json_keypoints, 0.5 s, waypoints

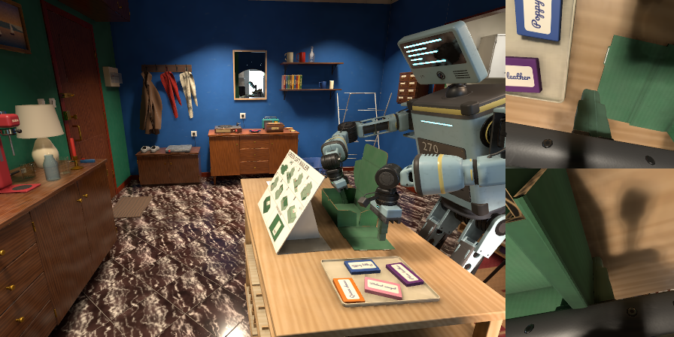R 449 -115 839, -38 4 -92, -8 -100 -1, 10. L 510 295 883, -1 0 -100, -9 -100 0, 0. Base. Camera 1020 1053 1351, -11 -96 -28, -99 11 -1
{"right": {"points": [494.6, -120.2, 949.6, 450.5, -100.2, 838.8, 448.0, -129.7, 838.5]}, "left": {"points": [510.4, 294.4, 1002.7, 508.9, 284.6, 882.7, 510.6, 304.6, 882.7]}, "base": [0.0, 0.0, 0.000]}

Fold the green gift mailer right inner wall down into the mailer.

{"right": {"points": [497.3, -122.7, 928.1, 445.7, -103.2, 820.6, 443.4, -132.2, 820.4]}, "left": {"points": [519.8, 293.1, 949.5, 518.0, 283.2, 829.5, 519.7, 303.3, 829.5]}}
